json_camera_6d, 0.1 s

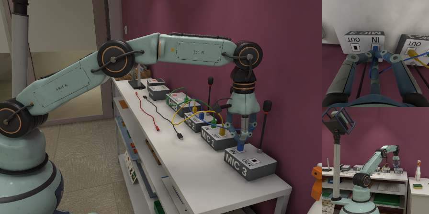R 246 95 699, 7 94 33, 15 -34 93, 1, tips 0 -9 147, 6 3 145, -8 3 146. Base. Camera 424, 0 -94 -35
{"arm": {"position": [0.246, 0.095, 0.699], "rotation": [-0.987, 0.018, 0.162, 0.147, -0.340, 0.929], "gripper": 0.001, "thumb": [0.000, -0.009, 0.147], "index": [0.006, 0.003, 0.145], "middle": [-0.008, 0.003, 0.146]}, "base": [0.000, 0.000, 0.000]}

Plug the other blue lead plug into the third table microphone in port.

{"arm": {"position": [0.247, 0.117, 0.706], "rotation": [-0.988, 0.000, 0.157, 0.147, -0.341, 0.929], "gripper": 0.023, "thumb": [0.000, 0.013, 0.133], "index": [-0.021, -0.012, 0.125], "middle": [0.020, -0.011, 0.125]}, "base": [0.000, 0.000, 0.000]}
